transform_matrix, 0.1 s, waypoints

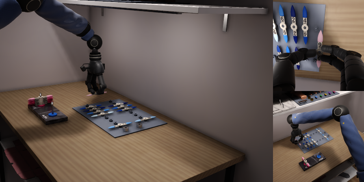R 799 -697 59, -3 -6 -100, 61 79 -6, 9, tips 0 -16 158, 15 15 160, -15 16 160. Base. Camera -592 -1293 534, 92 26 -29, 28 -96 3
matrix: -0.794 0.607 -0.030 0.799 0.608 0.792 -0.059 -0.697 -0.012 -0.065 -0.998 0.059; gripper: 0.009; thumb: 0.000 -0.016 0.158; index: 0.015 0.015 0.160; middle: -0.015 0.016 0.160
base: 0.000 0.000 0.000

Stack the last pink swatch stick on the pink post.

matrix: -0.794 0.607 -0.038 0.765 0.608 0.792 -0.053 -0.653 -0.002 -0.065 -0.998 0.073; gripper: 0.000; thumb: 0.000 -0.011 0.156; index: 0.015 0.010 0.158; middle: -0.015 0.012 0.158
